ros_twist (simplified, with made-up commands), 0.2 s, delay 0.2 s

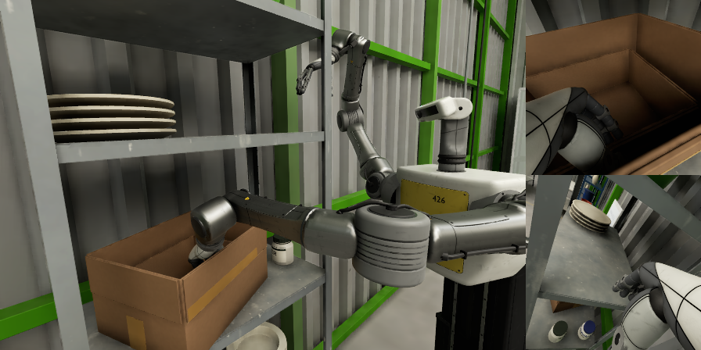R 293 -359 624, 8 7 -99, 100 2 8, 104, tips 9 -10 133, 25 112 135, 7 113 135, -11 113 131. L 710 -100 107, -41 -20 -89, -70 70 17, 18, tips 15 -30 134, 24 -64 135, 6 -64 135, -11 -64 131. Camera 747 580 479, -23 -96 -16, -97 24 -4

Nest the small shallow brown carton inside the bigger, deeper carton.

right_twist: {linear: {x: 0.000, y: 0.000, z: 0.000}, angular: {x: 0.00, y: 0.00, z: 0.00}}
right_gripper: {position: 0.104}
right_thumb: {thumb_x: 0.000, thumb_y: 0.000, thumb_z: 0.000}
right_index: {index_x: 0.000, index_y: 0.000, index_z: 0.000}
right_middle: {middle_x: 0.000, middle_y: 0.000, middle_z: 0.000}
right_ring: {ring_x: 0.000, ring_y: 0.000, ring_z: 0.000}
left_twist: {linear: {x: -0.004, y: 0.001, z: 0.107}, angular: {x: -0.07, y: -0.11, z: -0.01}}
left_gripper: {position: 0.014}
left_thumb: {thumb_x: 0.001, thumb_y: -0.007, thumb_z: -0.002}
left_index: {index_x: 0.000, index_y: 0.000, index_z: 0.000}
left_middle: {middle_x: 0.000, middle_y: 0.000, middle_z: 0.000}
left_ring: {ring_x: 0.000, ring_y: 0.000, ring_z: 0.000}
